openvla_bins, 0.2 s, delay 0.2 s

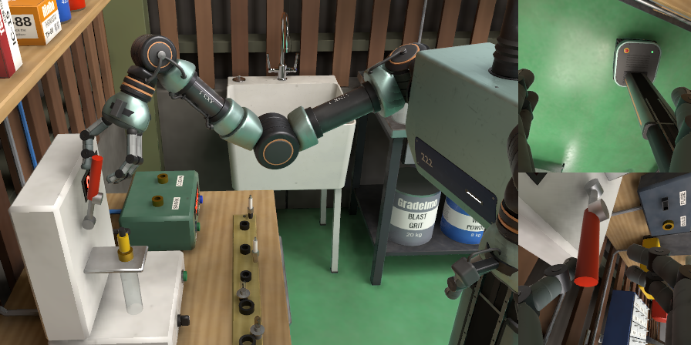R -292 -7 974, -42 91 3, 89 41 -19, 43, tips 0 -31 145, 12 29 146, -12 29 146. L 277 188 621, 0 86 51, -33 -48 81, 126, tips 0 75 145, 12 -74 147, -12 -74 147. Camera 1824, 0 -86 -51

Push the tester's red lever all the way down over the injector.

150 138 135 128 128 128 85 128 128 128 128 128 128 128 128 128 128 128 128 128 128 128 255 128 128 128 128 128 128 128 128 128
